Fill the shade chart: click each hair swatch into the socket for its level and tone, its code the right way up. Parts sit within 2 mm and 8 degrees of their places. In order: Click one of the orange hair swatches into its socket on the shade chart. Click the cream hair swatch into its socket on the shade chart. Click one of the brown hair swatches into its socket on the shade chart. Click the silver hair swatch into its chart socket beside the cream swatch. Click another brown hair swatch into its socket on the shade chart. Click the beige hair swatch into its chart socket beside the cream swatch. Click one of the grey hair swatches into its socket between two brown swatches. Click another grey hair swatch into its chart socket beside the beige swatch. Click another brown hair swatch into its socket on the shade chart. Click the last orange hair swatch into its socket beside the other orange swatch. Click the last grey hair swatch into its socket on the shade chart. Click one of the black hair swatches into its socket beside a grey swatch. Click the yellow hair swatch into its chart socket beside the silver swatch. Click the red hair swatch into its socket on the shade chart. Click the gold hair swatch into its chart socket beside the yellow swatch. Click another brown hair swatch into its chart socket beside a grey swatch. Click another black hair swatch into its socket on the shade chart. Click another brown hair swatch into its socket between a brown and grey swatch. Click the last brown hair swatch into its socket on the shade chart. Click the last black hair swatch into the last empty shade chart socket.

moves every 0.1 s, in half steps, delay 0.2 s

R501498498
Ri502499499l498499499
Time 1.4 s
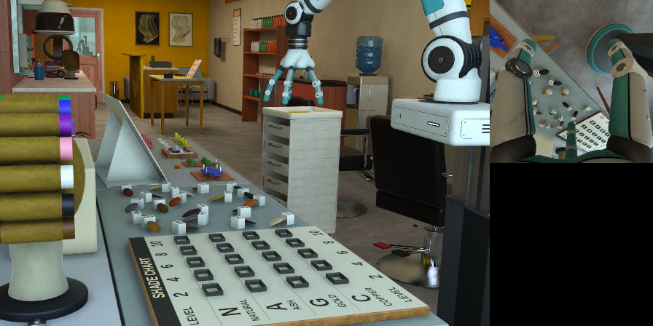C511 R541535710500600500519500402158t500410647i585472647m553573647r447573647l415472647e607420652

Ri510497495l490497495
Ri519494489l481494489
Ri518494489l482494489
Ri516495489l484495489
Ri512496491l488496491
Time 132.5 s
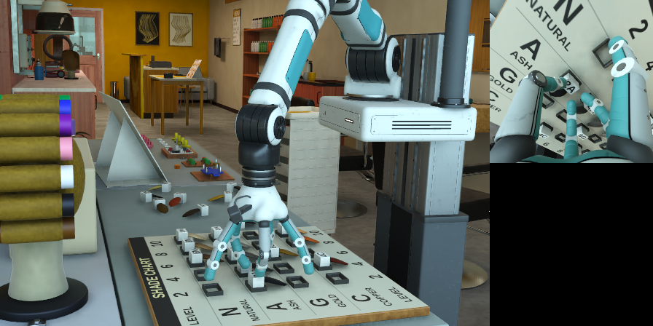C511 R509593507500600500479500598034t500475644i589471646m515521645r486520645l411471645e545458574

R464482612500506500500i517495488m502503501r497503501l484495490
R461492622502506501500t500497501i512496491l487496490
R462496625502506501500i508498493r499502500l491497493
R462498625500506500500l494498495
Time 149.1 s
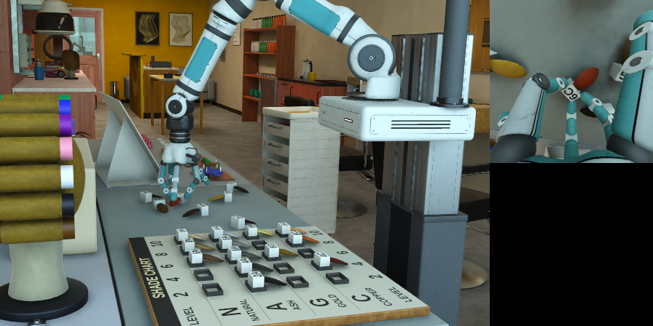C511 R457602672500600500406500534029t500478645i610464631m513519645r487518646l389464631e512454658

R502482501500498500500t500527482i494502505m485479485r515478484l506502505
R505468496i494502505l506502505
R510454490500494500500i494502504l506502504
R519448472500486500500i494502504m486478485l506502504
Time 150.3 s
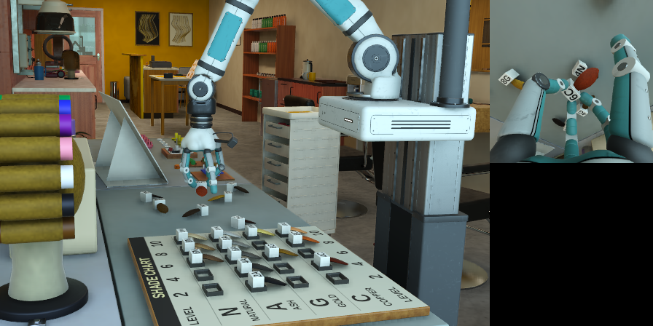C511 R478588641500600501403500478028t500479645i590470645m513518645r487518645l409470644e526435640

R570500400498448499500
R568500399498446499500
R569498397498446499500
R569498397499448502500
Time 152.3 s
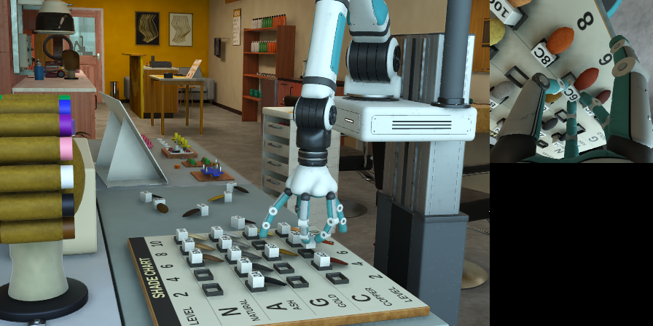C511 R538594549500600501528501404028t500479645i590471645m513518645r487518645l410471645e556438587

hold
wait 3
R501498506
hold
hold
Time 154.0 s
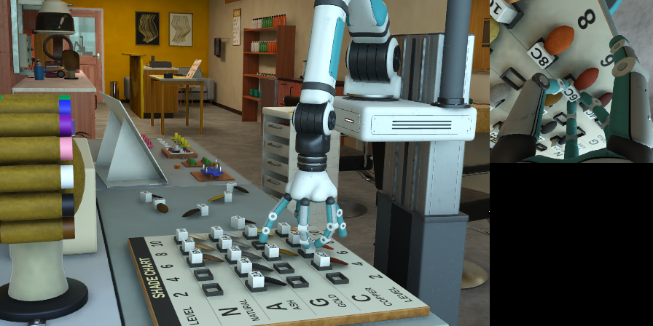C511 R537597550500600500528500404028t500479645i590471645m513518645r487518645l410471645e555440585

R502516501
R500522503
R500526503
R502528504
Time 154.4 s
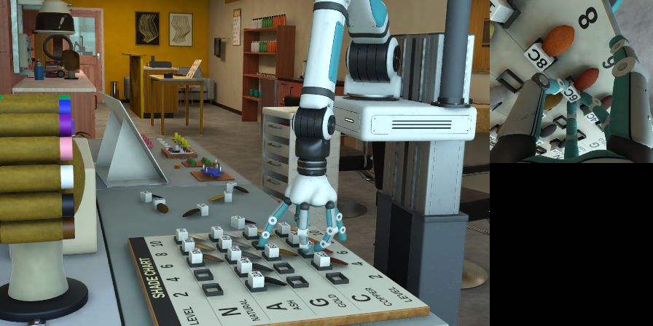C511 R537598550500600500528500404027t500479645i590471645m513518645r488518645l410471645e555441583

R502526504
R502518504
R502508504
R502502504
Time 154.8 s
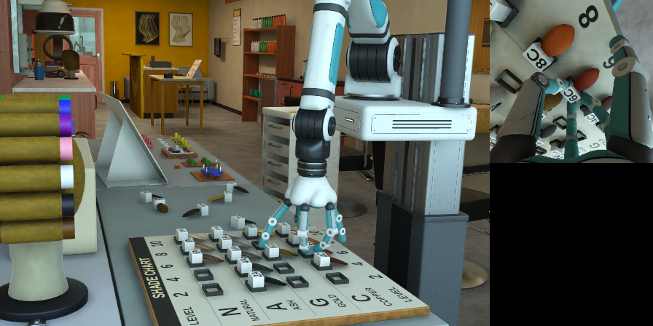C511 R537599549500600500528500404027t500478644i590471645m512517644r488518644l410471645e555442583

R502496504
R502496504
R502494504
hold
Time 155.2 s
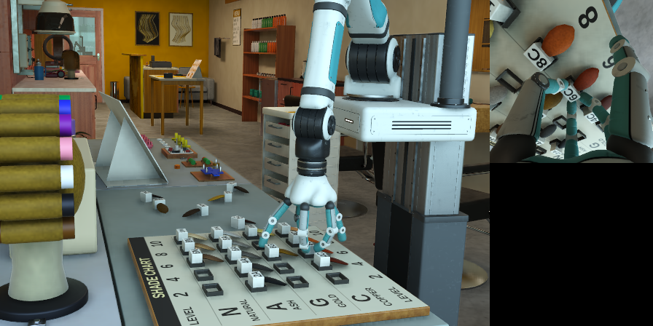C511 R537598549500600500529500404027t500478645i590471645m513518645r488518645l410471645e555441584

hold
R502496504t500522487m489484489r512483489
R502498504t500508496m496494497r504494497
Rt500499500m501500500r499500500
R502496504
R502492504t500499500m501500500r500500499
R502486504m500500499r500500499
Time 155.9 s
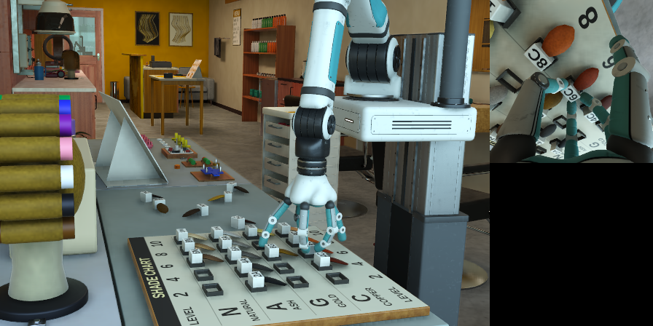C511 R537598550500600500528500404032t500476645i590471645m514520646r486520646l410471645e555441584

R498476509t500497499m501501499r499501499
R494468521t500499499m500500499r501500499
R486464545500502500500t500496500i504499498m503503500r498503500l496499498
R479464567t500496501i513496492m503504501r497504501l487496492
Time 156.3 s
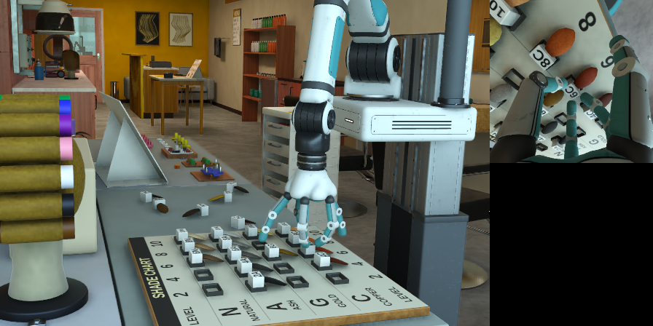C511 R537594552500600500528500404034t500475645i590471645m514520645r485521645l410471645e556437588

R469472590500504500500t500495501i517495489l484495490
R462484607t500497501i515495490m502503501l485495490
R460492618500504500500t500498501i510497492r498501501l489496492
R461496619500504500500i507498494l492497494
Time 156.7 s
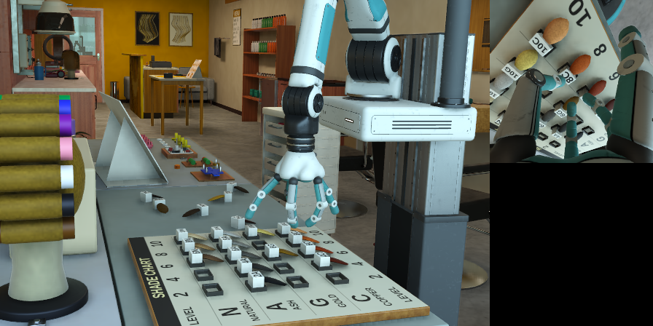C511 R530588569500600500526500403043t500470646i605466636m517524646r483524646l396466636e553430600

R460498618502504501500m501501501
R460500621502504501500r500501500
R460500621502504501500
R460500621502504501500
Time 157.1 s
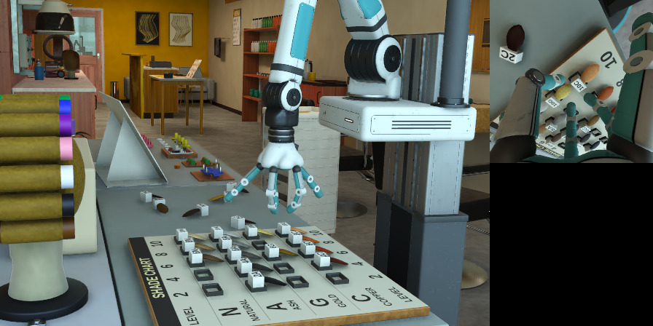C511 R521588598501600500523499403046t500469646i612464630m518525647r482525647l388463630e546428613

R458500619502504501500
R457498621502504501500
R457498621502504501500l500500499
R459498622
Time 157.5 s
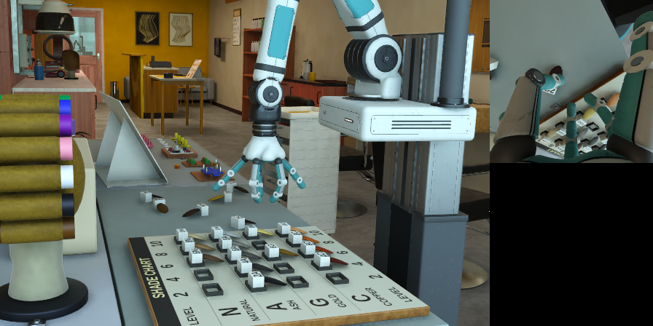C511 R513588620500600499520499402046t500469646i612464630m519525647r482525647l388463630e539427628

R460500621502504501500l499500499
R457500621502504501500l496499496
R457500621502504501500l496499496
R457500621502504501500
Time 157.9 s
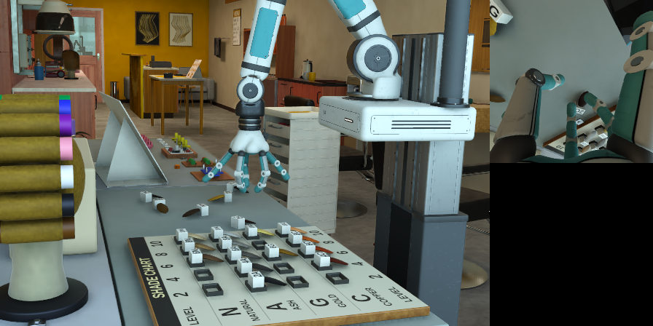C511 R504588645500600499518499402046t500469646i612464630m519525647r482525647l390464632e536428644

R460506618
R463512610503502500500l498499498
R469520590503504500500
R476528567
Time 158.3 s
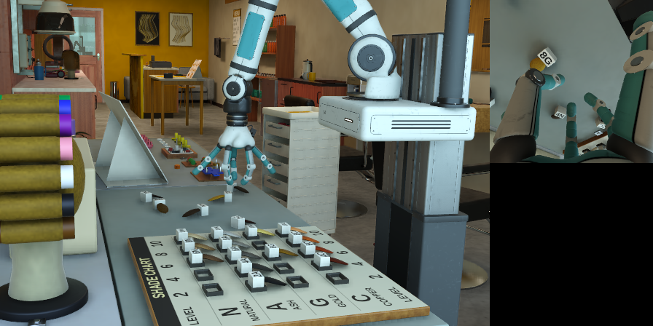C511 R496589669500600499515499401046t500469646i612464630m519525647r482525647l390464632e533432658

R487528540l497499497
R494524518
R498516506
R502508501
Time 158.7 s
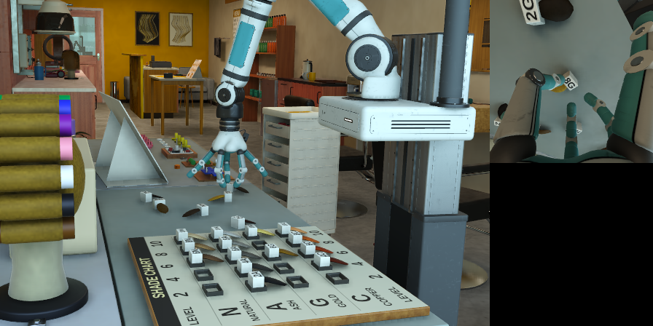C511 R492595679500600500514500401046t500469646i612464630m519525647r482525647l389464631e528438664

hold
hold
hold
hold
hold
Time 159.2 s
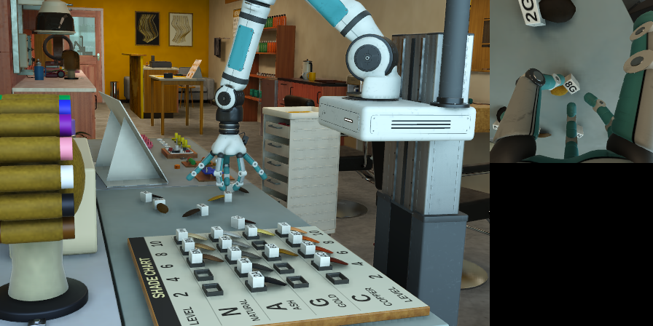C511 R492596679500600500514500401046t500469646i612464630m519525647r482525647l389464631e527439665

R501498498
R502498497
hold
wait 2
R502506501
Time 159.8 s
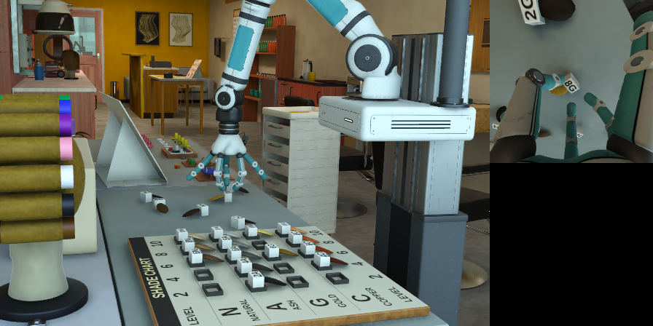C511 R492596679500600500514500401046t500469646i612464630m519525647r482525647l389464631e527439664

R502516501t500501500m499498500r501498500
R503522500t500505500m497495500r503496500
R503524500t500508500m495493500r505493500
R502520501t500505500m496496500r503496500
R502512501t500504500m496495500r503496500
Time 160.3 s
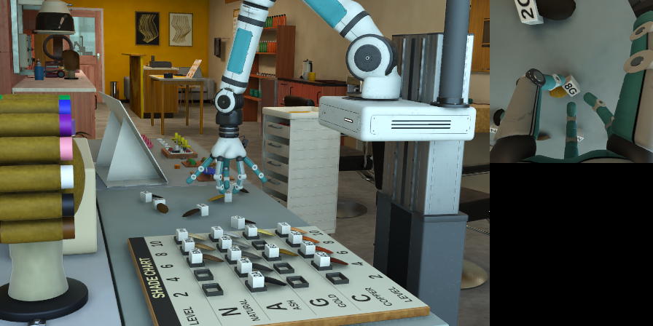C511 R492600679500600500514500401041t500472646i612464630m517523647r483523647l389464631e524442665

R503504500t500504498m497496498r503496498l499500499
Rt500516491i496501503m491487492r509487492l501500501
Rt500526483i494502505m485480485r514480485l504501503
R502498501t500527482i494502505m485479484r515480485l506502505
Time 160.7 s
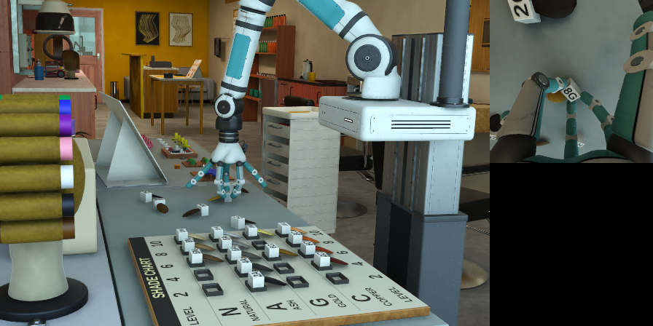C511 R492602679500600500514500401030t500477646i612464630m513519647r486519646l389464631e523443666

R502492501t500528482i494502505m485478484r515479485l506502505
R503482500i494502505l506502505
R504466495500502500500i494502504m485478484r515478485l506502505
R504454488500508500500t500527482i494502504
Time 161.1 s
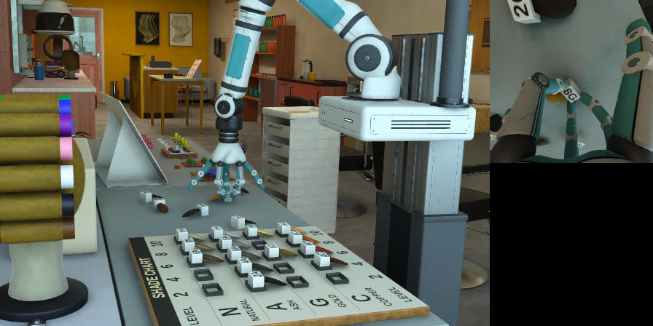C511 R492601679500600500514500401027t500479645i605466636m512518646r488518645l395466636e524442666

R506448472500520500500i493502504
R512450451500534500500i493502504r514478484
R513462427500552500500t500525484i493502504m487480486r513480486
R517478409500566500500t500527482i494502503m486477484r514478484
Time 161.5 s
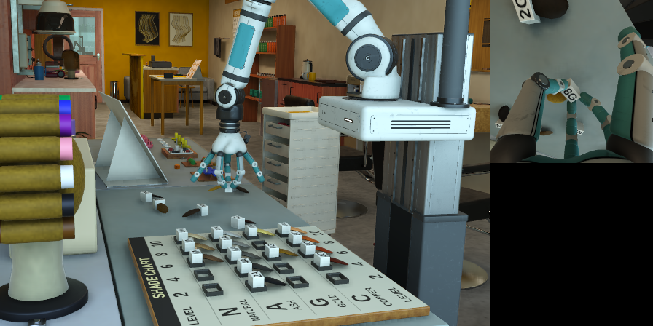C511 R493592675500600500503500400027t500478645i597469641m512518646r488518646l400467640e531434660

R519490401500574500500i495502503
R520496399497574500500
R521498400497574500500
R520498402497574500500
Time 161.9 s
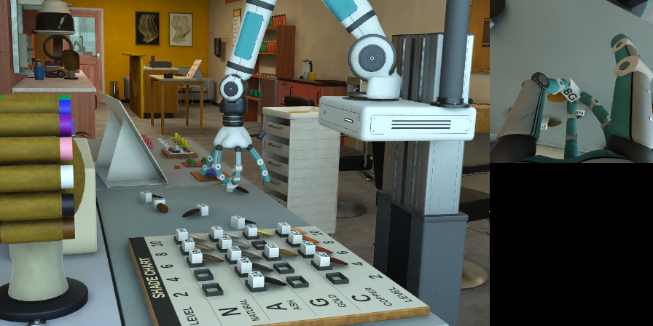C511 R496588653500600501451500413027t500478645i590471645m512518646r488518645l400467640e533430647

R519498403499574502500
R521500405500572500500
R519500406498570499500
R519500406497570500500
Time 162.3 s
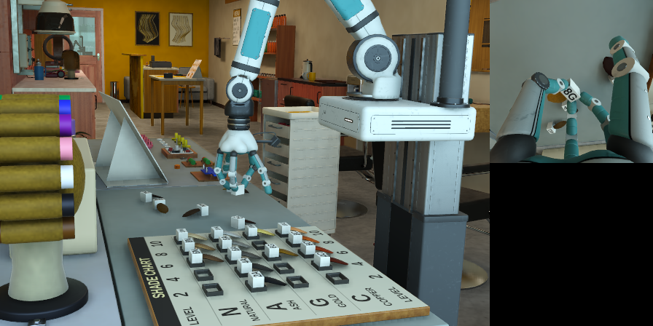C511 R500588634499600501416500445027t500478645i589471645m512518646r488518645l400467640e535429635

R518500405497572500500
R518498405497574500500
R519498403497574500500
R520500402498574499500
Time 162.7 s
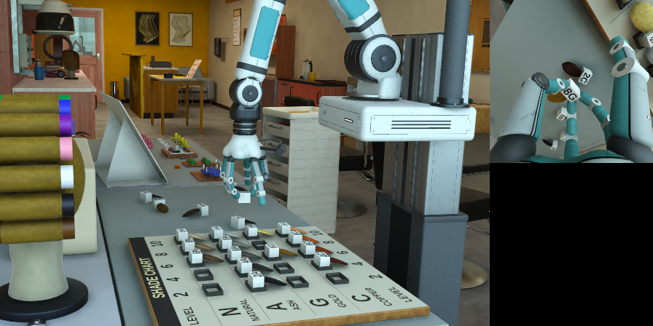C511 R504588614500600501400500494027t500478645i589471645m512518646r488518645l400467640e537429623

R520500402498574499500
R517498399497574500500
R517498399497576500500
R520502399497578500500
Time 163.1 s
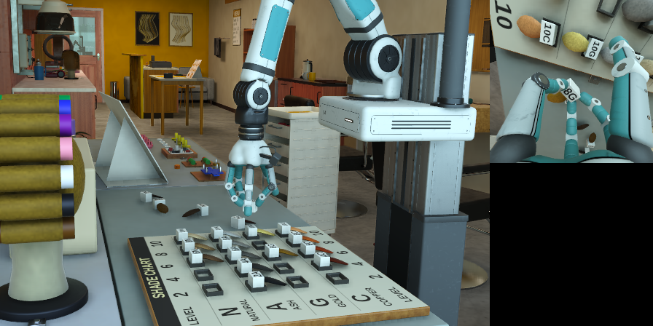C511 R508588592500600501412500547027t500478645i589471645m512518646r488518645l400467640e541431611

R519506401498576499500
R517512412498566499500
R514518430499554502500
R510520455499538502500
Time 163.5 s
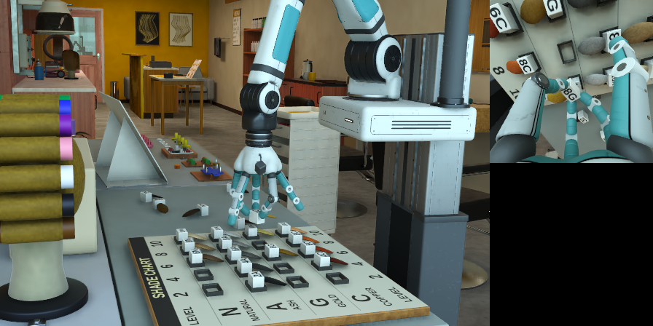C511 R511589571500600501450500586027t500478645i589471645m512518646r488518645l400467640e543435600

R506518476498520499500
R503514492498508499500t500525484i499500500m487479485r512479485
R502508501t500520489i498500500m490483490r509483490
Rt500519489i499500500m491483490
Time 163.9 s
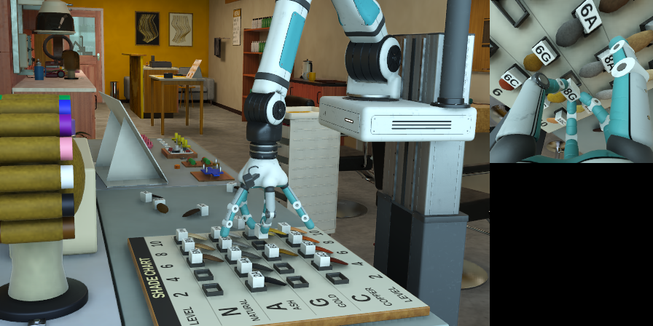C511 R513593562500600501471499596027t500478645i589471645m512518646r488518645l400467640e543439594

Rr509484490
R502498501i501500500
hold
hold
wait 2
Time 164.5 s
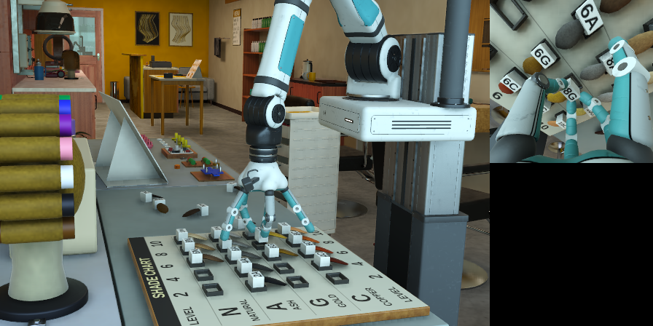C511 R513594561500600500471500596028t500478645i589471645m513518646r487518645l400467640e542439594

R501498506
hold
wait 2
R502502504499502502500
R504508505
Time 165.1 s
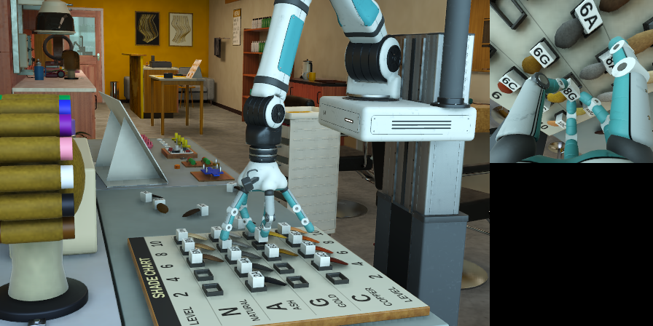C511 R513594562500600500472500596028t500478645i589471645m513518646r487518645l400467640e542439594

R504512505500502500500
R502512504
R500512503
R502514501
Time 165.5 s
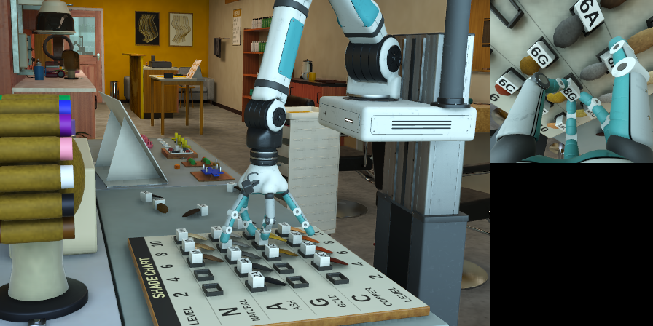C511 R513597562500600500473500596028t500478645i589471645m513517646r487518645l400467640e541441593

R502516501m490484490
R503518502t500521488m489483489r509483490
R503524502t500524486m488480487r511481488
R503528502t500527483m485479485r514480486
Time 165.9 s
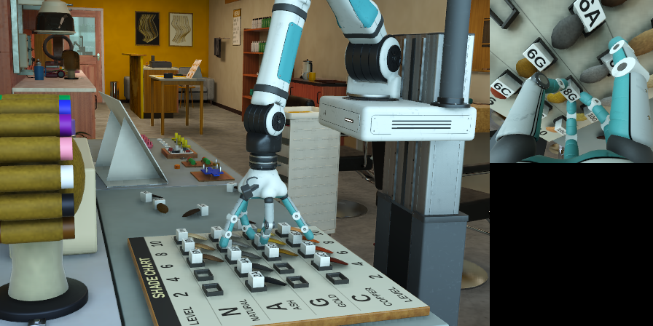C511 R513598562499600500473500596027t500478645i589471645m513518645r488518645l400467640e540442592

R503528502t500528482m485478485r515479485
Rt500527482
R502520504
R502510504
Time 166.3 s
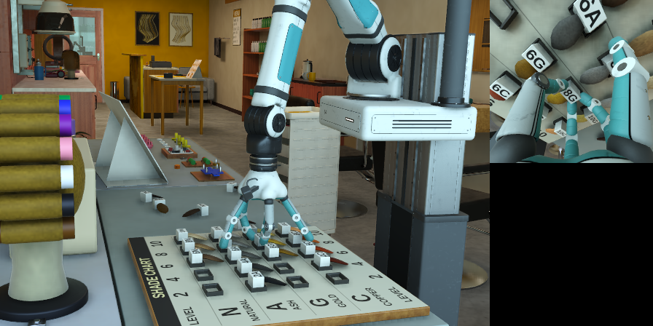C511 R513599562499600500473500596027t500479644i589471645m512518645r488519644l400467640e540443592

R502502504
R503496502
R503496502
R502494504
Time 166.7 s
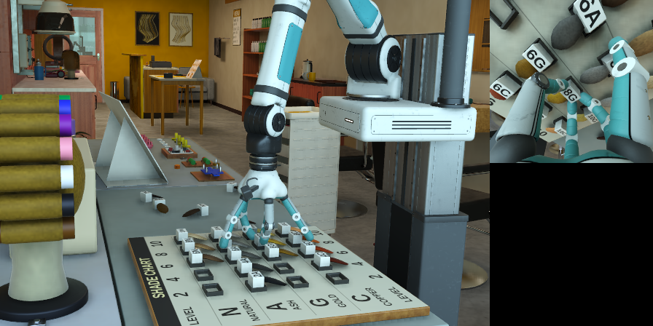C511 R513598562500600500473500596027t500479644i589471645m512519646r488519645l400467640e540442592

Rt500525484m486479485r513479486
R503496502t500521488i499500500m489483489r511483490
Rt500523486m487481487r512481488
Rt500526483i501500500m485479485r514479485
Rt500522487i501500500m488483489r511483489
R503498502t500508496m496494497r504494497
Rt500499500i499500500m501500500r500501500
Rm500501500
R503496502t500499500m500501500r499501500
R503492502
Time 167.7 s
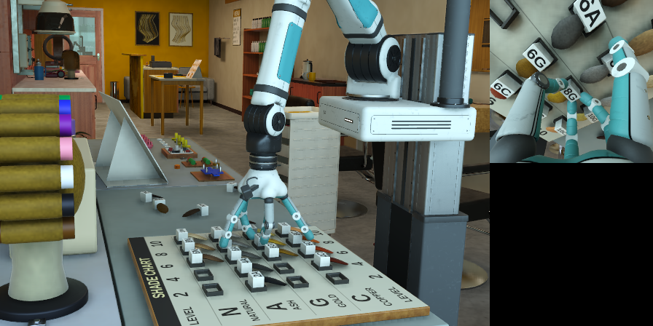C511 R513598562500600500473500596031t500477645i588472646m513519646r488520646l400467640e541442593

R502488504t500498499m501502499r498502499
R497476510t500497499m502503499
R491466521500498500500t500499499m500500499r499500500
R480462543500496500500t500497501i506498497m503503501r497503501l497499498
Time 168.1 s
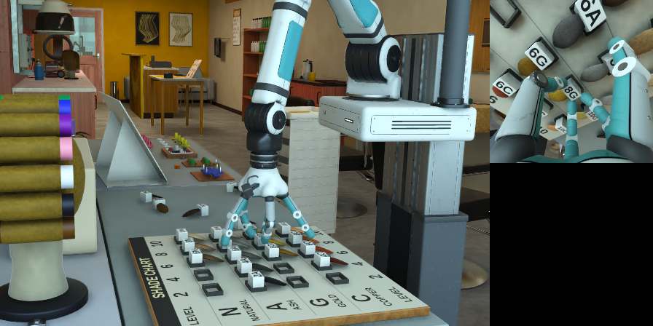C511 R513597562500600500473500596034t500475645i588471646m514521646r487521645l400467640e541440594

R470464565500494500500t500497501i515495492m503503501r497503501l493498495
R458472591500492500500t500496502i516495491r497503501l491497492
R452482607500490500500i515495490l492498493
R448492616500490500500i511496491m501501500l493498494
